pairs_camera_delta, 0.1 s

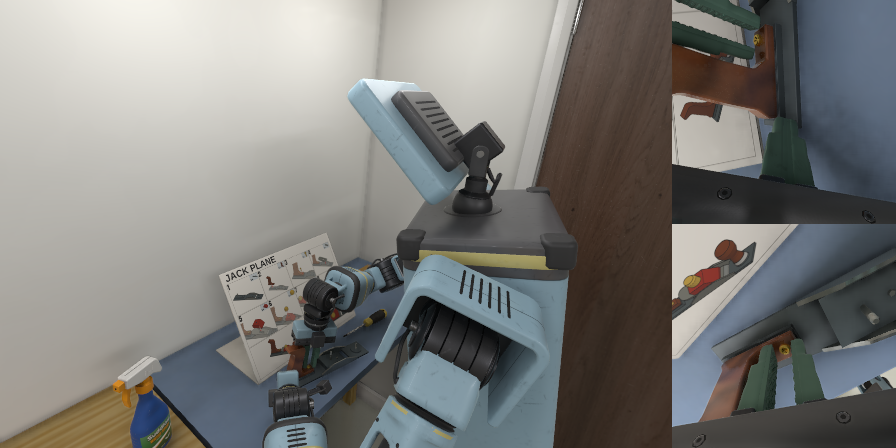R -74 379 1010, -16 95 28, 92 5 38, 15. L -128 423 945, -18 24 95, 6 97 -23, 0. Base. Camera 760, 6 -93 -36

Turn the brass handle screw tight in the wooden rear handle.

R: position x=+0 y=+0 z=+0 rotation rx=+4.4 ry=-25.0 rz=-7.0 | L: position x=+0 y=+3 z=+1 rotation rx=-0.4 ry=+0.0 rz=-0.2 | base forward=+0 left=+0 turn_left=+0.0
